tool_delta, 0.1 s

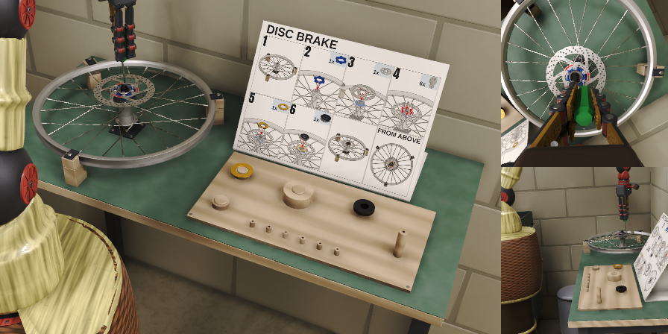R -255 769 1354, 0 100 0, -55 0 84, 21. Base. Camera 969, 3 63 78, 100 -4 0

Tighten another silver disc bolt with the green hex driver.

R500500500500500444491 B500500500
